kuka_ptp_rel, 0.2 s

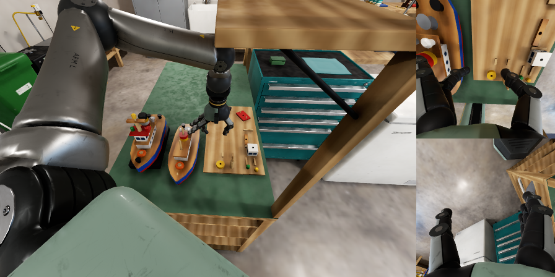R joints 1 130 10 126 -70 37 46, 379 -396 1134, 0 1 -100, 0 100 1, 126, tips 0 -75 145, 23 74 147, 0 74 147, -23 74 147. L joints 119 43 -125 107 -71 14 -92, 527 268 986, 3 3 -100, 48 -88 -1, 58, tips 0 38 145, 23 -101 131, 0 -37 147, -23 -102 129. Torso joints 741. Base. Head 33 48. Camera 121 42 1466, 56 36 -75, 54 -84 0

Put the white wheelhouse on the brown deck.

L: PTP_REL {A1 -3.43, A2 -1.85, A3 1.27, A4 -3.30, A5 0.54, A6 0.81, A7 -0.10}
L: GRIP(58.1)
